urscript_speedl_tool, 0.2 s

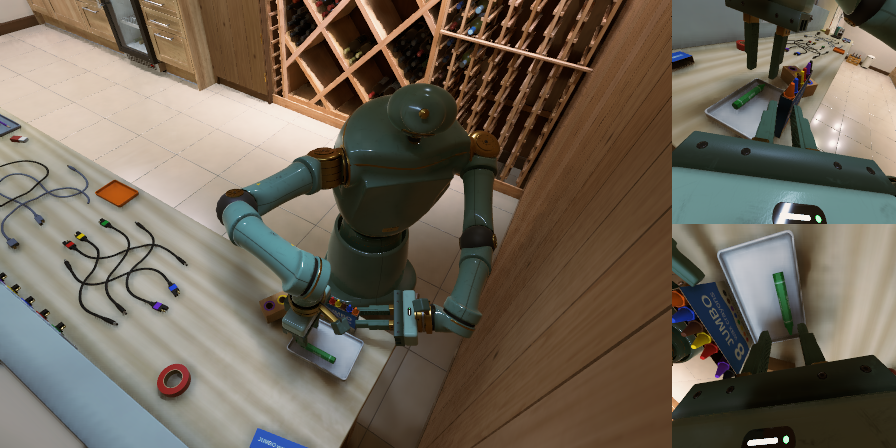R -27 741 361, 1 100 -1, -46 -1 -89, 38. L 91 742 398, -96 24 10, 10 0 99, 20. Camera 1658, 3 74 67, 100 -4 0

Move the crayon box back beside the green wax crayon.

speedl(in_tool([0.015, -0.098, -0.185, 0.00, -0.03, -0.04]), a=5) # right
rq_move(156) # right
speedl(in_tool([0.000, 0.000, 0.000, 0.00, 0.00, 0.00]), a=5) # left
rq_move(209) # left
